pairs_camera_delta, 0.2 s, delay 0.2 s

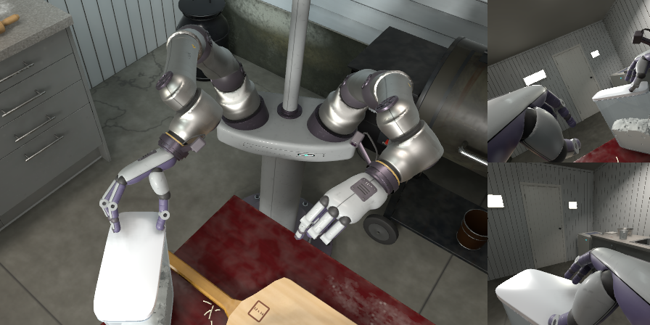R -204 118 887, -4 99 10, -96 -1 -28, 66, tips 21 11 137, 26 94 138, 6 94 138, -16 95 133. L 118 129 833, -53 71 47, 56 -12 82, 3, tips 16 -33 137, 24 -69 138, 6 -36 99, -11 -31 88. Camera 1902, 1 -66 -75

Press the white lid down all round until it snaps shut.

R: position x=+0 y=+21 z=-32 rotation rx=-3.7 ry=-0.6 rz=-0.4 grip=+5 thumb thumb_x=-10 thumb_y=-5 thumb_z=-1 index index_x=+0 index_y=+0 index_z=+0 middle middle_x=+0 middle_y=+0 middle_z=-1 ring ring_x=+0 ring_y=-1 ring_z=+0 | L: position x=+0 y=+1 z=+0 grip=-1 thumb thumb_x=+1 thumb_y=+0 thumb_z=+0 middle middle_x=+0 middle_y=+0 middle_z=+0 ring ring_x=+0 ring_y=+0 ring_z=+0
